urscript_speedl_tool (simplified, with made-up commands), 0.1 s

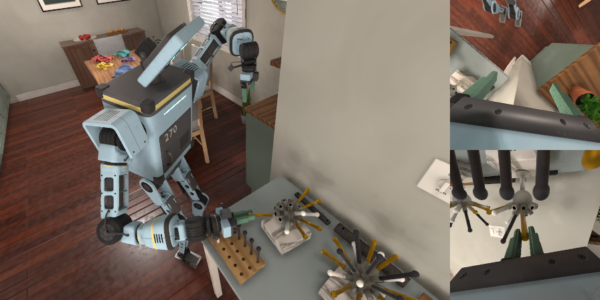R 51 743 507, 95 8 29, -30 23 93, 16. L 87 525 1056, 0 100 0, 39 0 92, 110. Base. Camera 1742, -4 64 77, 100 6 0

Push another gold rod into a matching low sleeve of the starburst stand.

right: speedl(in_tool([0.003, 0.006, 0.033, -0.02, 0.02, 0.04]), a=5)
right: rq_move(255)
left: speedl(in_tool([0.000, 0.000, 0.000, 0.00, 0.00, 0.00]), a=5)
left: rq_move(0)
set_base([0.000, 0.000, 0.00])
